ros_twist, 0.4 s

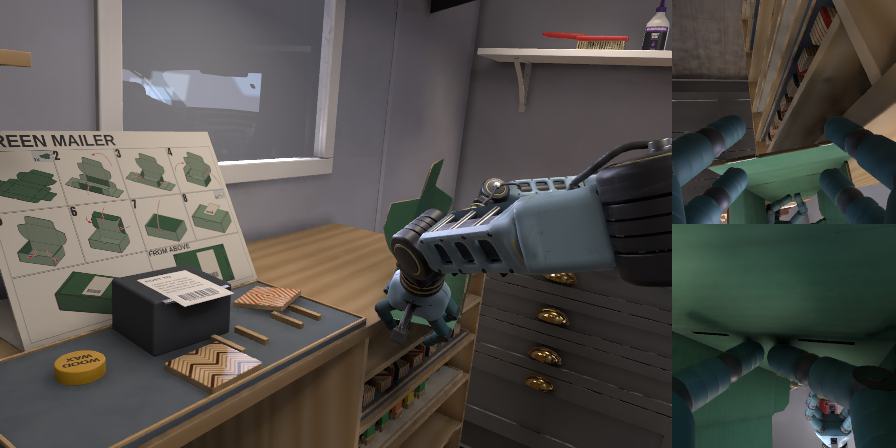R 508 -95 911, 9 80 -59, -99 -1 -16, 2, tips 18 -19 131, 19 -1 125, -19 90 116, -19 -94 113. L 407 240 904, 29 -61 -74, 95 24 18, 46, tips 19 31 131, 19 -31 131, -19 -31 131, -19 31 131. Base. Camera 74 956 1226, 56 -80 -22, -81 -59 8

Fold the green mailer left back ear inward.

right_twist: {linear: {x: 0.000, y: 0.000, z: 0.000}, angular: {x: 0.00, y: 0.00, z: 0.00}}
right_gripper: {position: 0.021}
right_thumb: {thumb_x: 0.000, thumb_y: 0.000, thumb_z: 0.000}
right_index: {index_x: 0.000, index_y: 0.000, index_z: 0.000}
right_middle: {middle_x: 0.000, middle_y: 0.000, middle_z: 0.000}
right_ring: {ring_x: 0.000, ring_y: 0.000, ring_z: 0.000}
left_twist: {linear: {x: -0.039, y: -0.002, z: 0.009}, angular: {x: 0.20, y: -0.07, z: -0.56}}
left_gripper: {position: 0.046}
left_thumb: {thumb_x: 0.000, thumb_y: 0.000, thumb_z: 0.000}
left_index: {index_x: 0.000, index_y: 0.000, index_z: 0.000}
left_middle: {middle_x: 0.000, middle_y: 0.000, middle_z: 0.000}
left_ring: {ring_x: 0.000, ring_y: 0.000, ring_z: 0.000}
cmd_vel: {linear: {x: 0.000, y: 0.000}, angular: {z: 0.000}}
